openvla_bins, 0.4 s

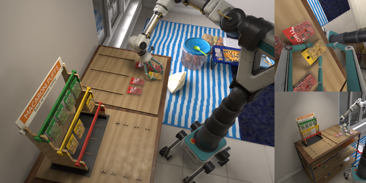R 142 -124 1346, 53 62 58, 22 56 -80, 58, tips 0 -37 199, 28 16 199, -32 19 200. Base. Camera 1020, 4 -62 -79

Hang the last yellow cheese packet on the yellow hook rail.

114 115 65 130 118 134 62 128 128 128 128 128 128 128 128 128 128 128 128
